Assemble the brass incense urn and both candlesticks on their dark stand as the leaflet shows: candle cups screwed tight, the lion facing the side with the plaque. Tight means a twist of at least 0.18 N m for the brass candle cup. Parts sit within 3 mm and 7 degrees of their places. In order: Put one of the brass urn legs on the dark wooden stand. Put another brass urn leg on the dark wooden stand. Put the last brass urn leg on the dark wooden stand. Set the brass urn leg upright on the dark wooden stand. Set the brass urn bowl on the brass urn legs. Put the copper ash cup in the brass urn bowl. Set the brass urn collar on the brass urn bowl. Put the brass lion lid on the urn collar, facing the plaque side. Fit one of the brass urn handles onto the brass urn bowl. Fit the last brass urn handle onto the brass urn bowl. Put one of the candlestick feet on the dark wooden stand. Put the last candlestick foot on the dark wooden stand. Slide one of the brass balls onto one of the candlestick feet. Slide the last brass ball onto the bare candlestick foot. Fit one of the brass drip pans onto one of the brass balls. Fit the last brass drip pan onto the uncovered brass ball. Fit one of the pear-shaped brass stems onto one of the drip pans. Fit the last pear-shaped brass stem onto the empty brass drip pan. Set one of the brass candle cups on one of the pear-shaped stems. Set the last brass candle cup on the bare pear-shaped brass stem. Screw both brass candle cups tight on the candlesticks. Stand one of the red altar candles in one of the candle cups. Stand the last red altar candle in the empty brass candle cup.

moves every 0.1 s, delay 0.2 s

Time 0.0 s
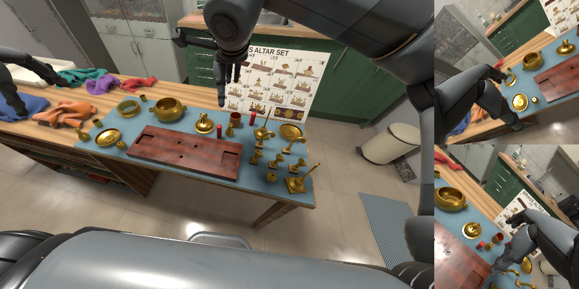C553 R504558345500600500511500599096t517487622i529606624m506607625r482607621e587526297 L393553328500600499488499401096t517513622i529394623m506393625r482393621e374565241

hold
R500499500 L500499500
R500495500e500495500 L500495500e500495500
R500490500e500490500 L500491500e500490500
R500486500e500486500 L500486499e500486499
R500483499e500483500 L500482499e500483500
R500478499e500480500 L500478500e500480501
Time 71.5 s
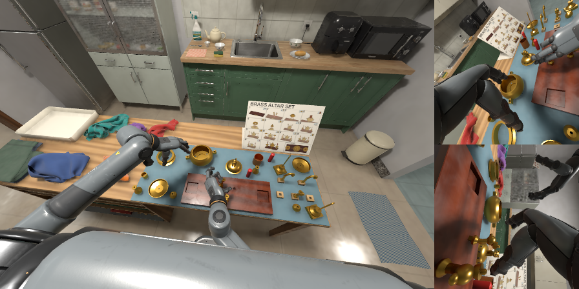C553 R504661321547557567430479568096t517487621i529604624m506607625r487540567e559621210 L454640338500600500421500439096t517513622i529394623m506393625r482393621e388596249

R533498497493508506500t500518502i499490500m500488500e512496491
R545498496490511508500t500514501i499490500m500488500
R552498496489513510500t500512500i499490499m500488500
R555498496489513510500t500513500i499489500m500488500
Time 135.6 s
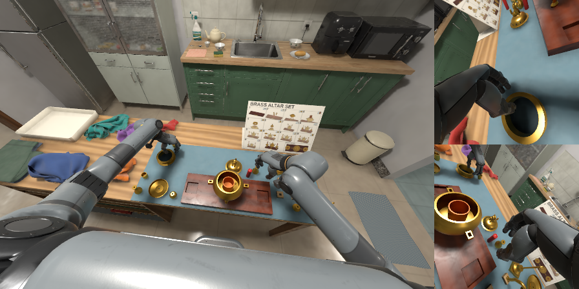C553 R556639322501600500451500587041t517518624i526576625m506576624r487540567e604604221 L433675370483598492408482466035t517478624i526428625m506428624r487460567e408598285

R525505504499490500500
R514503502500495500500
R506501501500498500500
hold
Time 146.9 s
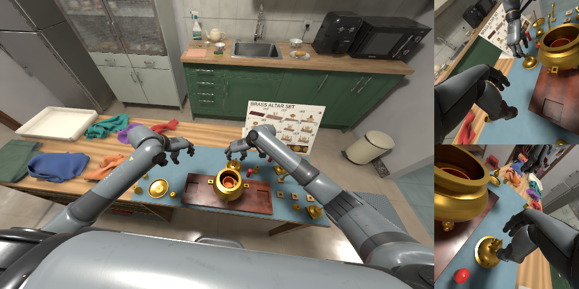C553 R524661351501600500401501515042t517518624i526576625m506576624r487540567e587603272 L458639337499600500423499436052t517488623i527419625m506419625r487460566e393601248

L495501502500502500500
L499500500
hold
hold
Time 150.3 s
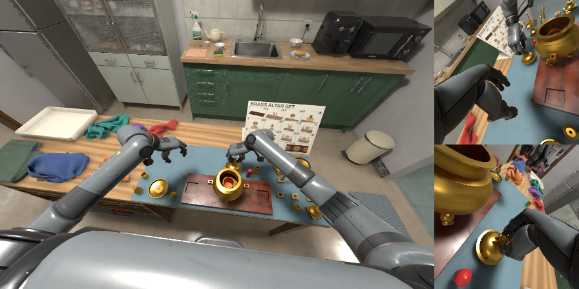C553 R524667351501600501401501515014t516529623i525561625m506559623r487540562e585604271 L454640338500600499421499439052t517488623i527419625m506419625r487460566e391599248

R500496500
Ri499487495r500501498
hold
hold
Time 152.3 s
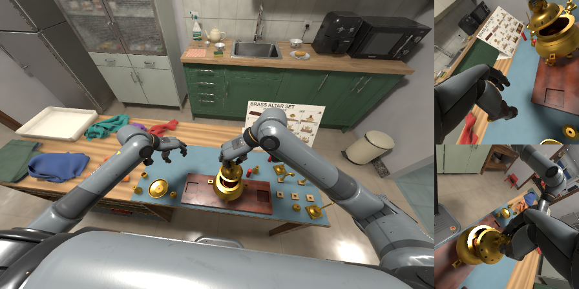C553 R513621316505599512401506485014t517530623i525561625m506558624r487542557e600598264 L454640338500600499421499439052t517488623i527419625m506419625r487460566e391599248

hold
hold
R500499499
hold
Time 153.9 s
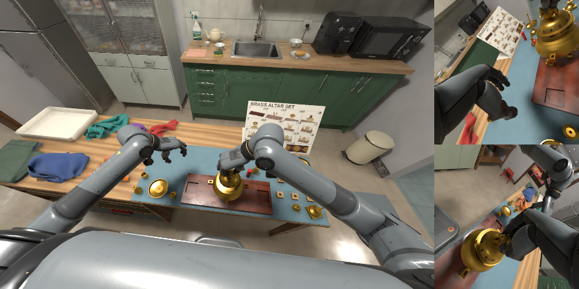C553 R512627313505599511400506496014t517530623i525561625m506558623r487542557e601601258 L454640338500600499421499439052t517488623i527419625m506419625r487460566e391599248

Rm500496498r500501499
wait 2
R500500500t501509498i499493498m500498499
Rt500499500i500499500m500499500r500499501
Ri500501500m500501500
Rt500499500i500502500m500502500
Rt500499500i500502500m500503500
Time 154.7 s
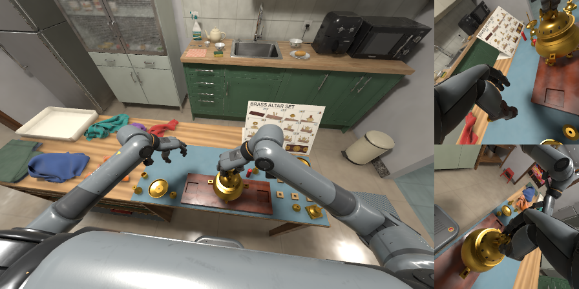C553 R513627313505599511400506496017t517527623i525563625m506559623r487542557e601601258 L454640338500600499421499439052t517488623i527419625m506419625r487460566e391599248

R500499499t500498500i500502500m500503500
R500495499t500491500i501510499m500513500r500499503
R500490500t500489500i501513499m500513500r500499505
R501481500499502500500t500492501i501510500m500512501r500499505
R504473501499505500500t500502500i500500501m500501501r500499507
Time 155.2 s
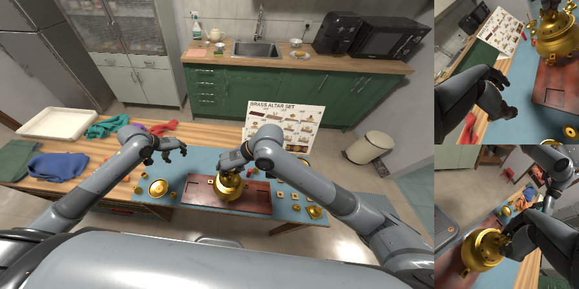C553 R512625313505599511400506496034t517520623i526572624m506571624r487541560e601600259 L454640338500600499421499439052t517488623i527419625m506419625r487460566e391599248

R513474503499511500500t500511500i499494500m500495500r500500504
R524480506499518500500t500505500i500498500m500499500r500500503
R537496508499525501500i500498499m500499500e515500471
R545511510499529501500i500499500m500499500r500500501e515503458
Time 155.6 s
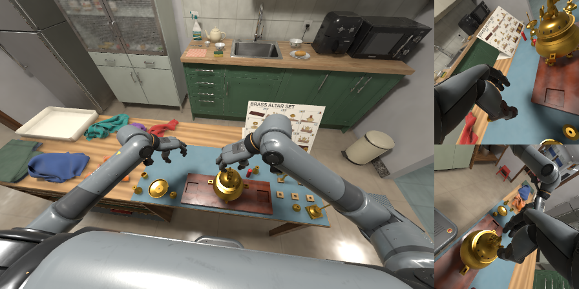C553 R518615315507599509401506512030t517525623i526571625m506571624r487540566e604598258 L454640338500600499421499439052t517488623i527419625m506419625r487460566e391599248

R548522511499530501500t500499500e512503453
R547528511499530501500e508503454
R547531511499530501500e503504456
R547531511499531502500
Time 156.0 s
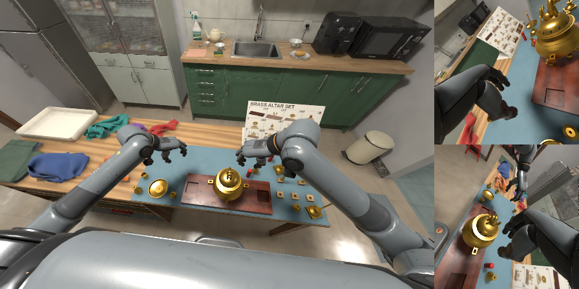C553 R536621319507600504413504549031t517523623i526571625m506570624r487540567e609599239 L454640338500600499421499439052t517488623i527419625m506419625r487460566e391599248

R547532511500531502500
R547532510500530501500
R547532510500530501500
R547532511500530501500
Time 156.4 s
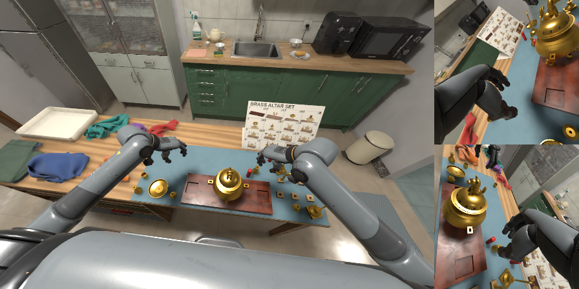C553 R556634323504600500444502583031t517523623i526570625m506570624r487540567e607602224 L454640338500600499421499439052t517488623i527419625m506419625r487460566e391599248

R546532510501530501500
R543532509501529501500
R536531508501525501500
R528527506501519500500
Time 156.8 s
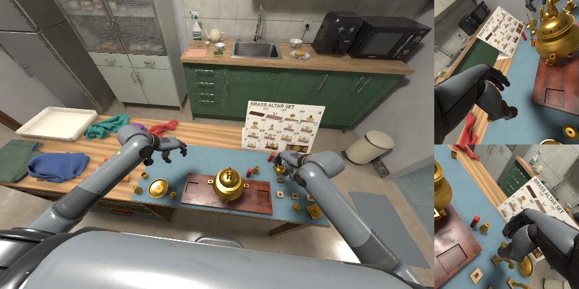C553 R576647327501600499486501599031t517523623i526570625m506570624r487540567e599607217 L454640338500600499421499439052t517488623i527419625m506419625r487460566e391599248

R518520504501512499500
R509513502500506499500
R503506501500503500500
R500502500
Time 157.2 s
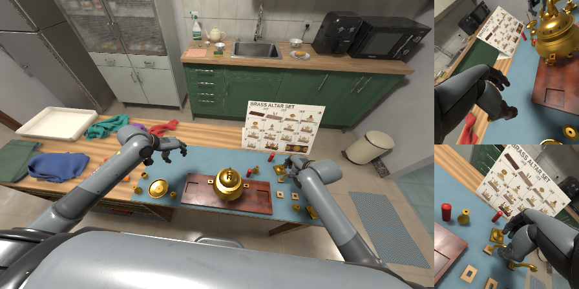C553 R587657330500600500511500599031t517523623i526570625m506570624r487540567e594611216 L454640338500600499421499439052t517488623i527419625m506419625r487460566e391599248

hold
hold
hold
R500504500
R500509500
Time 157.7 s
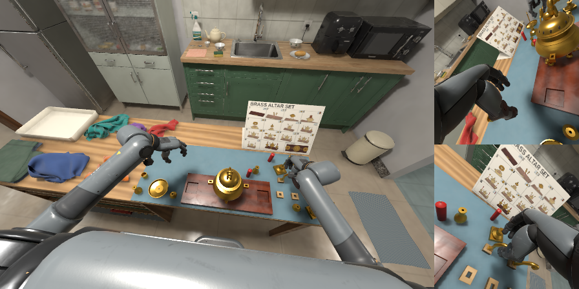C553 R587658330500600499512501599031t517523623i526570625m506570624r487540567e593611217 L454640338500600499421499439052t517488623i527419625m506419625r487460566e391599248

R500516500
R501521501
R501522501501501499500
R500521500t500502500i500497500m500498500
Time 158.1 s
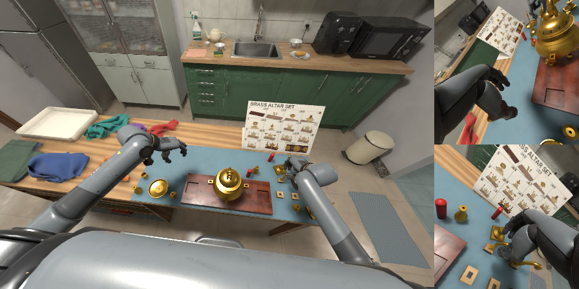C553 R587664330500600499512501599031t517523623i526570625m506570624r487540567e592612217 L454640338500600499421499439052t517488623i527419625m506419625r487460566e391599248

R499516499500500500500t500504500i500495500m500496500
R500510500t500504500i500495500m500496500
Rt500504500i500495500m500496500
Rt500504500i500495500m500496500
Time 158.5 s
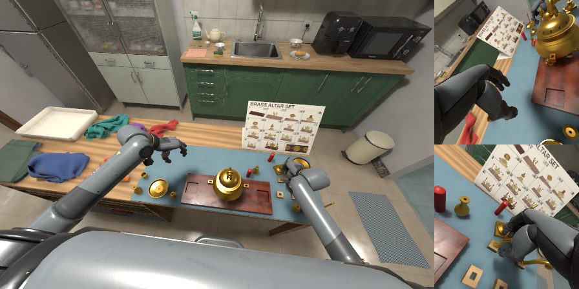C553 R588671331501600500513500599024t517526623i525566625m506567624r487540565e590614217 L454640338500600499421499439052t517488623i527419625m506419625r487460566e391599248

R500504499i500495500m500496500
Rt500504500i499495500m500496500
Rt500504500i499495500m500496500
Rt500504500i499494500m500496500
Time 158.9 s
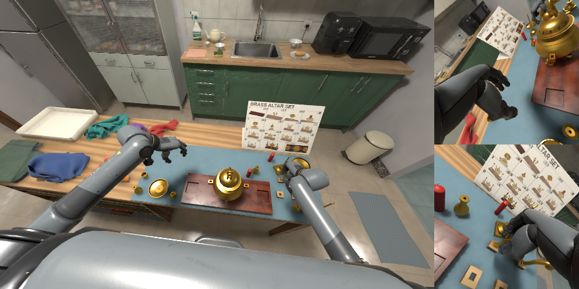C553 R588671331501600500513500599016t517530623i525561625m506562624r487540565e590614217 L454640338500600499421499439052t517488623i527419625m506419625r487460566e391599248

Rt500504500i499494500m500496500
Rt500504500i500499499m500496500
Rt500504500i500500499m500495500
Rt500504500m500501500
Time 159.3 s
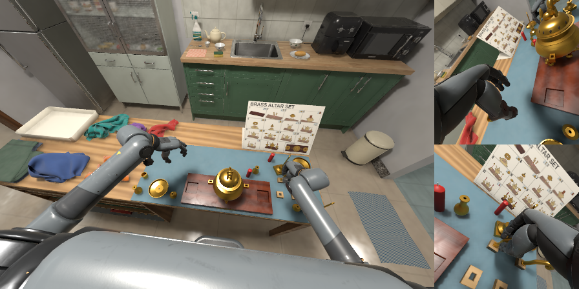C553 R588671331501600500513499599005t517535623i524556625m506557624r487540565e590614217 L454640338500600499421499439052t517488623i527419625m506419625r487460566e391599248

R500501499t500503499i500495499m500499499
R500497499t501511496i499491497m500495497r500500499
R500490499t502517493i499487496m500490495r500500497
R500482500t502516494i499490497m500491496
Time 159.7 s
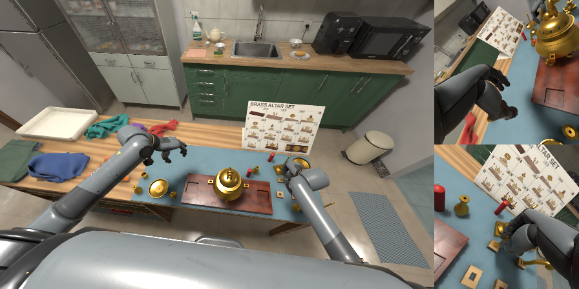C553 R588671330501600500513500599003t517537623i524556625m506557624r487540565e590614217 L454640338500600499421499439052t517488623i527419625m506419625r487460566e391599248

R500481500t502513495i499493497m500493496r500500497
R500485499r500500497
R499492500t502514495i499492497m500492496
Rt502516494i499491497m500491496r500500497
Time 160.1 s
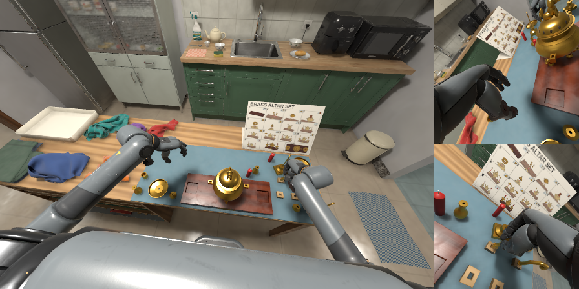C553 R588665330501600500513500599000t517538623i524554624m506556624r487540562e591612216 L454640338500600499421499439052t517488623i527419625m506419625r487460566e391599248

Rt502517493m500490495
Rt503518493i499490496r500501498
Rm500489495
hold
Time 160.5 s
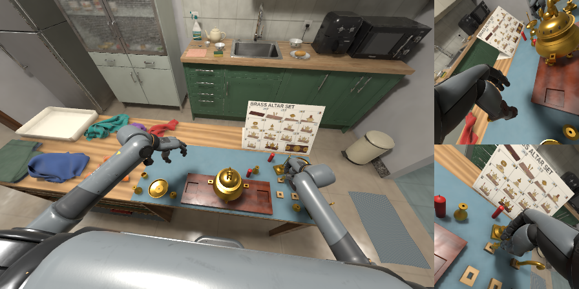C553 R588664330500600500513500599000t517538623i524553625m506556624r487540558e591612216 L454640338500600499421499439052t517488623i527419625m506419625r487460566e391599248

R499498499r500501499
R494493498
R487487495500500499500
R474478491501499498500
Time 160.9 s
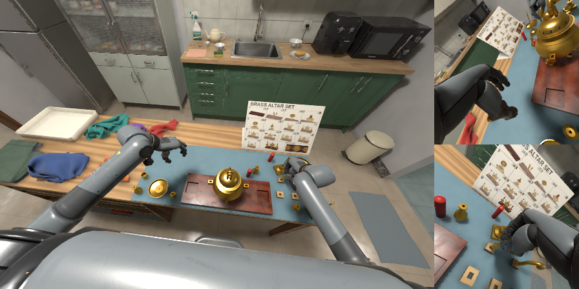C553 R587663330500600500513500599000t517538623i524553624m506556624r487542557e591612216 L454640338500600499421499439052t517488623i527419625m506419625r487460566e391599248

R463471488501499498500
R456468485501499498500
R451470483500499497500
R449473483500499497500
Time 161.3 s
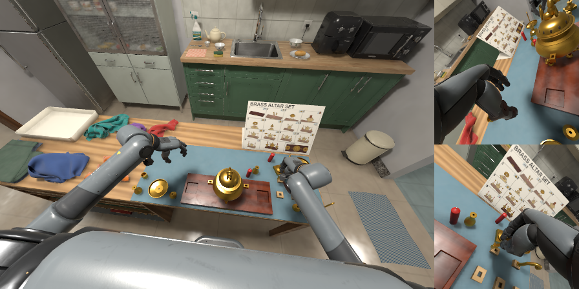C553 R575653326503600501512498599000t517538623i524553624m506556624r487542557e587614213 L454640338500600499421499439052t517488623i527419625m506419625r487460566e391599248

R448476482501499498500
R447478482501499498500
R448481482500499498500
R454486484500499498500
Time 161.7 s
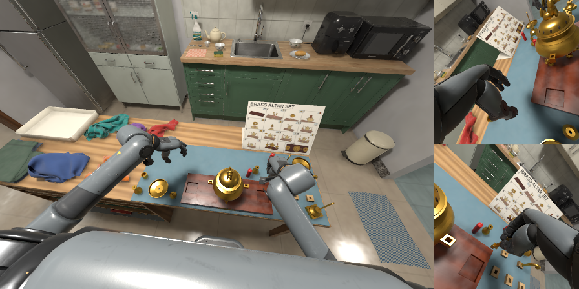C553 R550640317507600503511496599000t517538623i524553624m506556624r487542557e579617212 L454640338500600499421499439052t517488623i527419625m506419625r487460566e391599248

R462492487500500498500
R474497492500500499500e491504505
R485501495e497502503
R494501498
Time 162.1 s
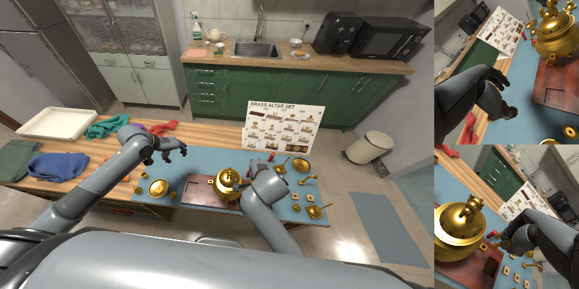C553 R533636312510599504510495599000t517538623i524553624m506556624r487542557e572620215 L454640338500600499421499439052t517488623i527419625m506419625r487460566e391599248

hold
hold
hold
hold
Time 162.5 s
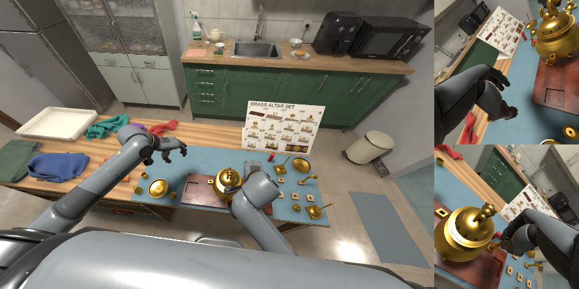C553 R531636311510599504510495599000t517538623i524553624m506556624r487542557e572620215 L454640338500600499421499439052t517488623i527419625m506419625r487460566e391599248

R500501499
R499503498501499499500
R498504498501499498500
R500503500
R501503501
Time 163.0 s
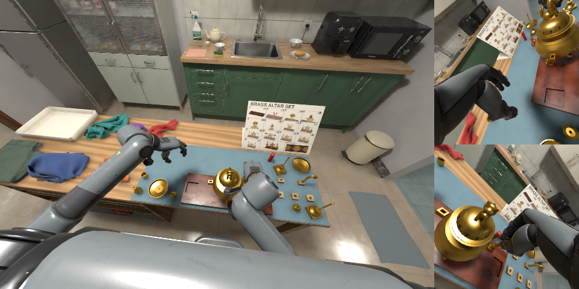C553 R531638311512599505509494599000t517538623i524553624m506556624r487542557e572620214 L454640338500600499421499439052t517488623i527419625m506419625r487460566e391599248

R501503501
R501502501
R501502500
R500503500
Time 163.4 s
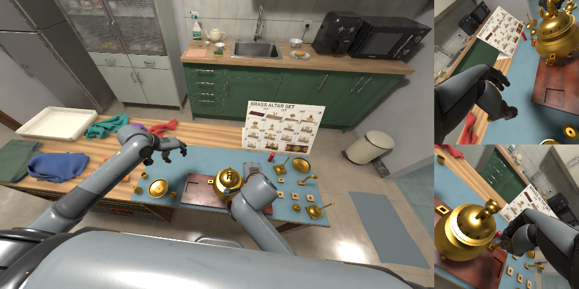C553 R532639311512599504509494599000t517538623i524553624m506556624r487542557e573620214 L454640338500600499421499439052t517488623i527419625m506419625r487460566e391599248

R500504500
R500504500
R500504500
R500505499
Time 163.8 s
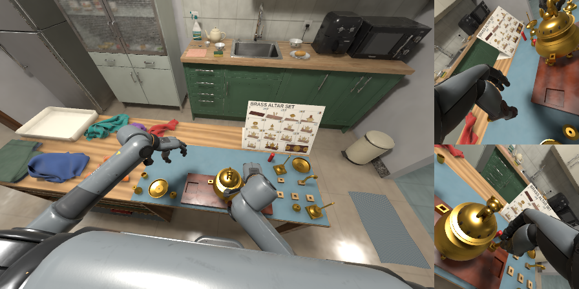C553 R532640311512599504509494599000t517538623i524553624m506556624r487542557e573619214 L454640338500600499421499439052t517488623i527419625m506419625r487460566e391599248

R500505499
R500503500
hold
R500500500
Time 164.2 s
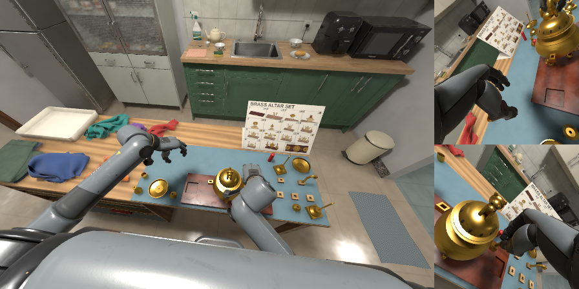C553 R532642311512599505509494599000t517538623i524553624m506556624r487542557e573619213 L454640338500600499421499439052t517488623i527419625m506419625r487460566e391599248

hold
Rt502518493i499491497m500489494r500501499
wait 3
Rt501512496i500494498m500492496
Rt500503499i500499499m500498499
Rt500499500i500501500m500501500
Rt500499500i500502500m500502500
Rt500498500i500502500m500502500
